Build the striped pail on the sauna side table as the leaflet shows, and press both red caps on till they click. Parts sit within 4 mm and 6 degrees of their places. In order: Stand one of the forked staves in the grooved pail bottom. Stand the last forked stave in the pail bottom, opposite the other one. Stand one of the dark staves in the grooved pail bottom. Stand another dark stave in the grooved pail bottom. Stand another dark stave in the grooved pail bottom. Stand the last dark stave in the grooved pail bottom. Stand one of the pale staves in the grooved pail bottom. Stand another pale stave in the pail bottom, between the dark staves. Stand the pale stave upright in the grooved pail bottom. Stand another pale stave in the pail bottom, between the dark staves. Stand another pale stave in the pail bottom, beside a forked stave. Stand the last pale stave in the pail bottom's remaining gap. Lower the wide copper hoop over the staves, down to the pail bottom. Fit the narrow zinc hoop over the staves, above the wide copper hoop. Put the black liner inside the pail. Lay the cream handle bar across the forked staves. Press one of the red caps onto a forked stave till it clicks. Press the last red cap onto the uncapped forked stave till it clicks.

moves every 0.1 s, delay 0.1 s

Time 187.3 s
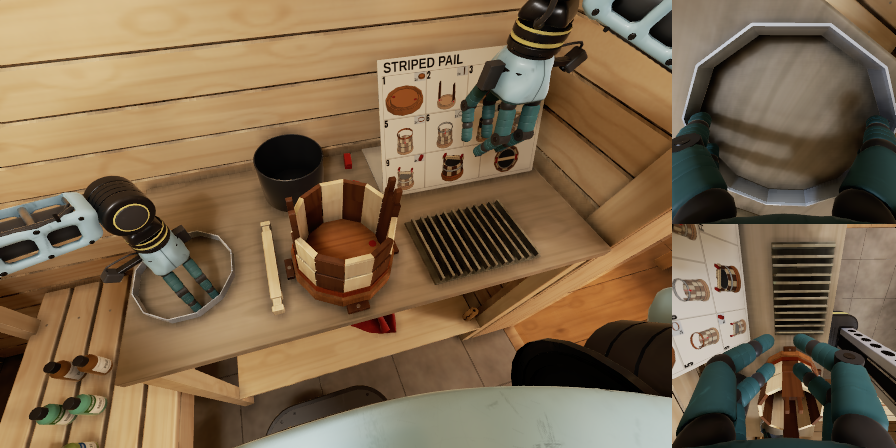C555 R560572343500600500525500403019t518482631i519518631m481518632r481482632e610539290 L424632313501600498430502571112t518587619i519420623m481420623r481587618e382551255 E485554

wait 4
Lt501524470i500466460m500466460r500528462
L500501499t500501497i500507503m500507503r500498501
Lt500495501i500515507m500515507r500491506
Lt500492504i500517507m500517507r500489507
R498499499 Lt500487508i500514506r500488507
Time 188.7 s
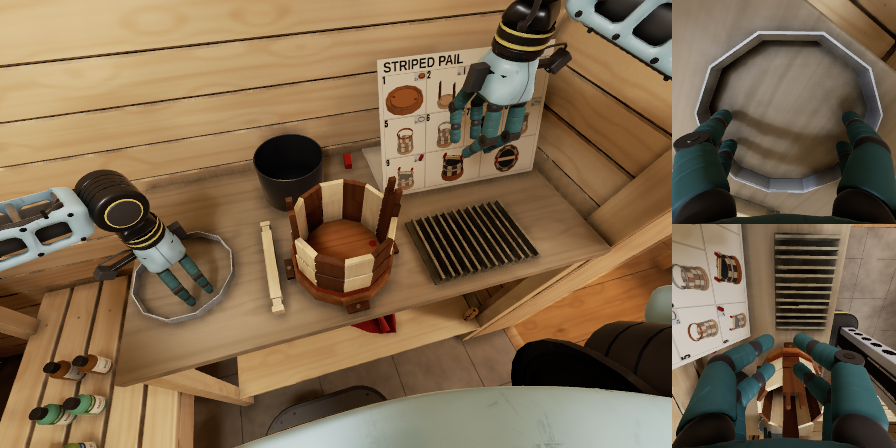C555 R551573342500600500529500404019t518482631i519518631m481518632r481482632e607538294 L423624312500600500430500571105t518564631i519442631m481443631r481566630e380549252 E485554

R427508493500490501500 L469463468501499499500t500487500i500511500m500512500r500486501
R420509493500489501500 L459482458t500488500i500511500m500512500r500487501
R418509492500489501500 L454498454501500498500t500488500i500512500m500513500r500488500
R417509492500489502500e442490532 L456511456t500487500i500512500m500512500r500489500
R418510493500489502500 L461517460500500499500t500488500i500512500m500512500r500489500
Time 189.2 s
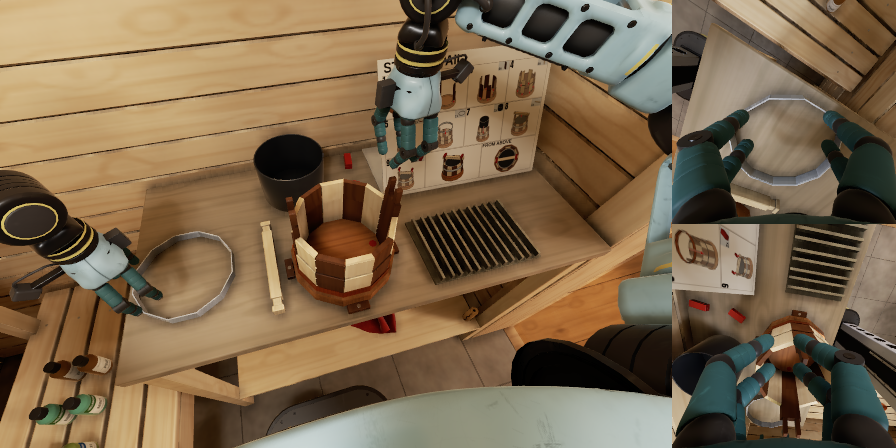C555 R516577340500600499545499411019t518482631i519518631m481518632r481482632e588534309 L406617295502600502430500571066t518542631i519461631m481462631r481547631e373548228 E485554

R419510493500490502500 L473519471t500488500i500512500m500512500r500488500
R420511493500489502500 L485518483t500488500i500512500m500512500r500489500
R420513494500489502500 L494513493500500500500t500488500i500512500m500512500r500489500
R421516494500489502500 Lt500488500i500512500m500511500r500488500
R422522494500490502500 Lt500489500i500506500m500505500r500488500
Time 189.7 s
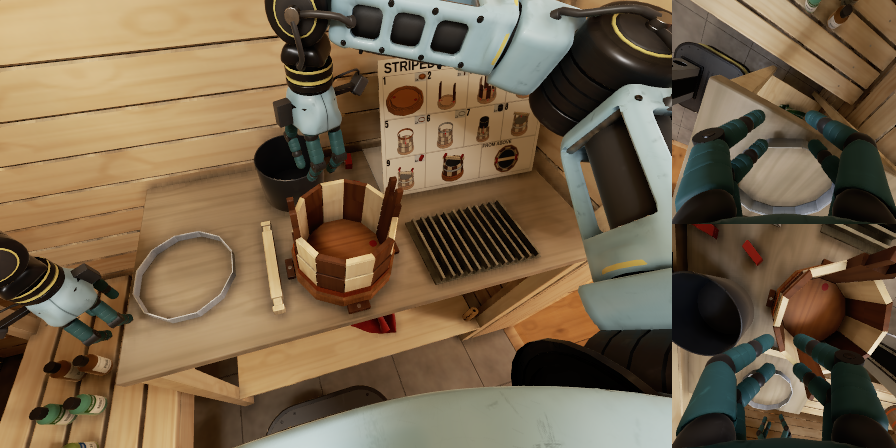C555 R482583338500600497558498419019t518482631i519518631m481518632r481482632e558534317 L400624290502600502429500571031t518524631i519478631m481479631r481531631e373550219 E485554

R424527493501490502500 Lt500495500i500506500m500504500r500488500
R429537493501491502500 Lt500498500i500501500m500501500
R435545494501491502500 Lt500492497i500515495m500515495r500488496
R445556496501493502500 Lt500498500i500501500m500501500r500495500
R456563497501494502500 Lt500494498i500509497m500508497r500491497
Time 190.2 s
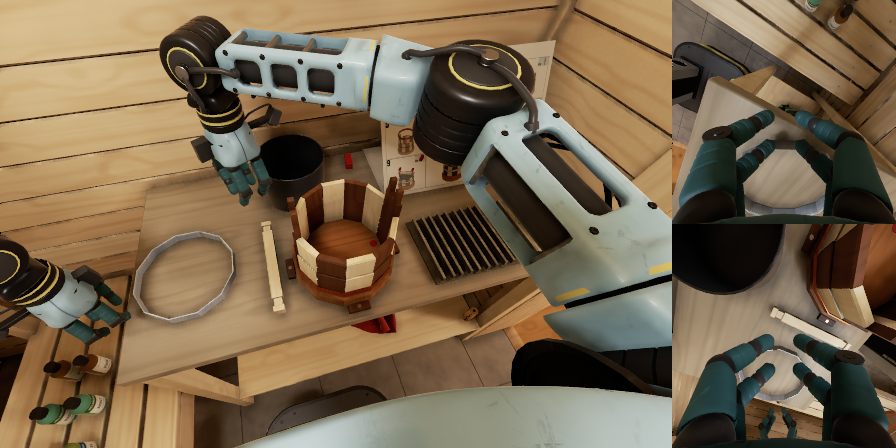C555 R456598337499600496568498426019t518482631i519518631m481518632r481482632e529542313 L401624290502600502429500571013t518516630i519487629m481487629r481518630e373550219 E485554

R471566498502496502500 Lt500502502i500495502m500495502r500501502
R483562498 Lt500502501r500502501
R492548499 Lm500495502
R498533499
R500517500
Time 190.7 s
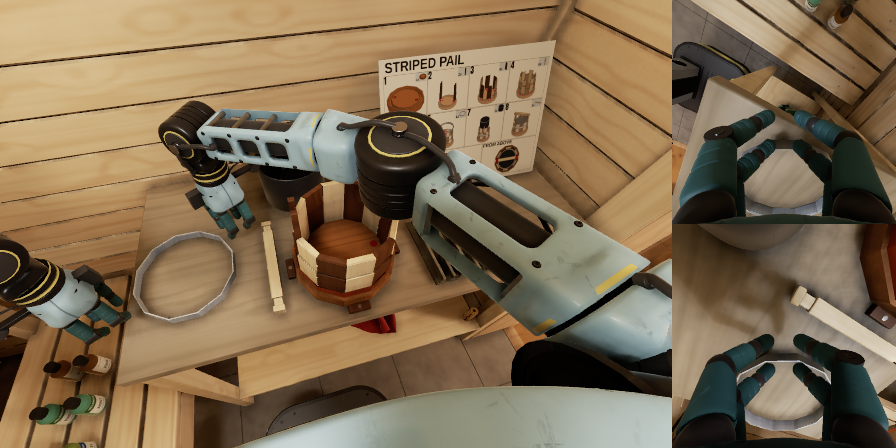C555 R447621336498600497570499429019t518482631i519518631m481518632r481482632e518555307 L401624290502600502429500571020t518518631i519482631m481483631r481518631e373550219 E485554

R502508500 Li500499500
hold
hold
hold
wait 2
R502499499 L502499500
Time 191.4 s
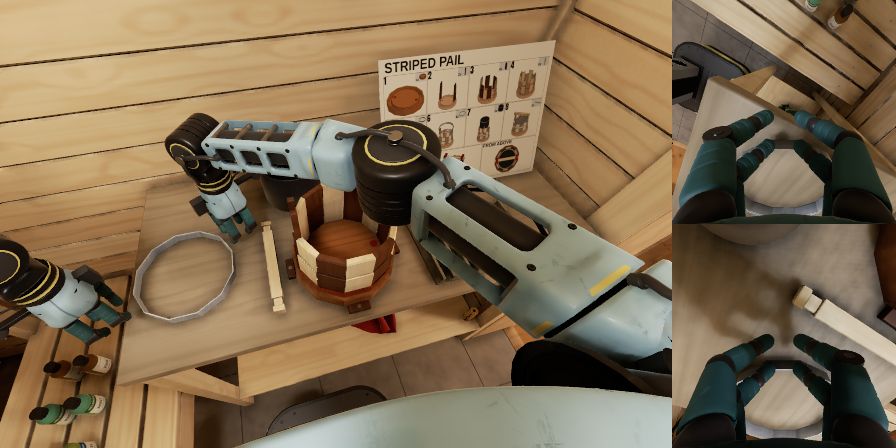C555 R447624336498600498570500429019t518482631i519518631m481518632r481482632e518556307 L401624290502600502429500571021t518518631i519482631m481482631r481518631e373550219 E485554

R503499499 L503499500
hold
R503499500 L502499500
hold
hold
hold
